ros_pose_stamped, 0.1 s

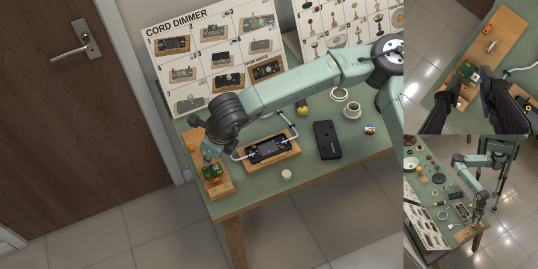R 751 -94 113, 32 -7 -94, -17 -99 2, 26. Base. Camera 437 365 966, 35 -48 -80, -91 -40 -15
pose: {position: {x: 0.7511, y: -0.0936, z: 0.1132}, orientation: {x: 0.983, y: -0.081, z: 0.166, w: 0.022}}
gripper: {position: 0.0265}
base: {forward: 0.0000, left: 0.0000, turn_left: 0.000}

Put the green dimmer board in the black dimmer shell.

pose: {position: {x: 0.7743, y: -0.0851, z: 0.0982}, orientation: {x: 0.977, y: -0.116, z: 0.175, w: 0.020}}
